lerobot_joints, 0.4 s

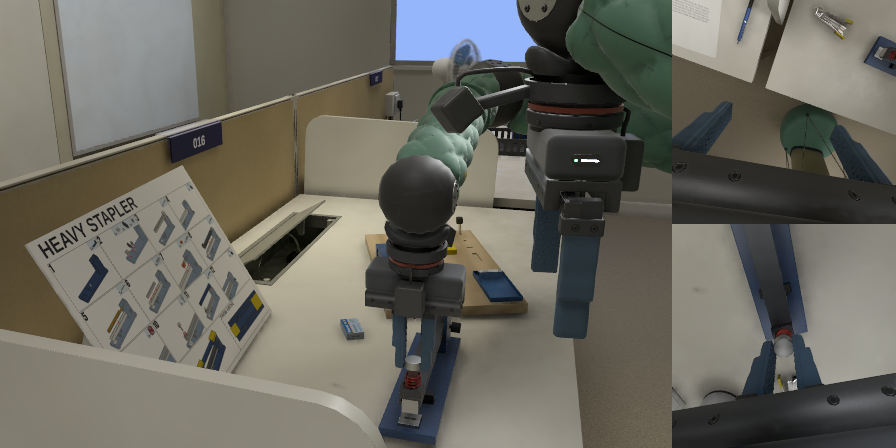R joints 104 15 -99 99 -78 85 -1, 701 130 107, 0 -4 -100, -99 13 0, 20. L joints 110 68 -81 120 -69 110 -124, 589 372 309, 0 0 -100, 0 -100 0, 110. Torso joints 458. Camera 678 847 500, 16 -94 -30, -99 -16 0
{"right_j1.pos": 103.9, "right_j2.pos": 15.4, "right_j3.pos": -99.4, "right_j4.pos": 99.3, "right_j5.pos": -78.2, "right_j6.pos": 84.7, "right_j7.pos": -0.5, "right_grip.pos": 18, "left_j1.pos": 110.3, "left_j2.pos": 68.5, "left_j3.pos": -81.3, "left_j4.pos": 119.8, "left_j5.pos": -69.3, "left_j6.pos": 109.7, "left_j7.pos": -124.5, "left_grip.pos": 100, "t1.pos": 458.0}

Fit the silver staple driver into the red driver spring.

{"right_j1.pos": 104.0, "right_j2.pos": 15.4, "right_j3.pos": -99.4, "right_j4.pos": 99.3, "right_j5.pos": -78.1, "right_j6.pos": 84.9, "right_j7.pos": -0.5, "right_grip.pos": 0, "left_j1.pos": 110.3, "left_j2.pos": 68.5, "left_j3.pos": -81.3, "left_j4.pos": 119.8, "left_j5.pos": -69.3, "left_j6.pos": 109.7, "left_j7.pos": -124.5, "left_grip.pos": 100, "t1.pos": 458.1}
